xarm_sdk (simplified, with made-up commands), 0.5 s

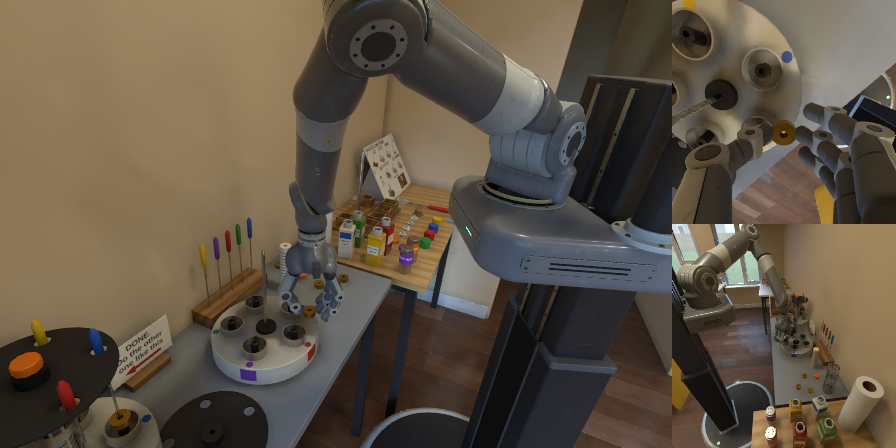R 444 -38 127, 0 0 -100, -95 -32 -1, 25, tips 0 -26 177, 30 31 178, 0 23 178, -30 31 178. Base. Camera 369 643 677, 3 -90 -44, -100 -6 5
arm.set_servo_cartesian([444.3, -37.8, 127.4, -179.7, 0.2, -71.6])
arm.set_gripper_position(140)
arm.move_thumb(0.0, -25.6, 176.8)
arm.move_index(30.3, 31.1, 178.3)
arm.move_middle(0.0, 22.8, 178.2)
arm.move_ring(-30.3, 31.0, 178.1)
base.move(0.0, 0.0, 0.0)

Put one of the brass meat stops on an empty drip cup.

arm.set_servo_cartesian([475.4, -2.6, 122.2, -179.6, 0.3, -71.6])
arm.set_gripper_position(56)
arm.move_thumb(0.0, -19.8, 175.2)
arm.move_index(30.3, 31.1, 178.2)
arm.move_middle(0.0, 14.1, 175.3)
arm.move_ring(-30.3, 31.3, 178.1)
